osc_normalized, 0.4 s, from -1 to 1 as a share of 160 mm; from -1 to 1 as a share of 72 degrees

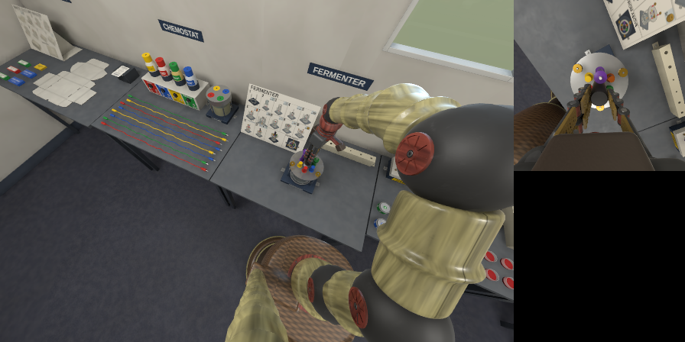R 518 150 1027, 0 0 -100, 89 -46 0, 33. Base. Camera 32 218 1722, 40 17 -90, 40 -92 0

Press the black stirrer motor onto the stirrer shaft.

[-0.008, 0.002, -0.058, 0.000, 0.000, 0.000, 0.78, 0.000, 0.000, 0.000]
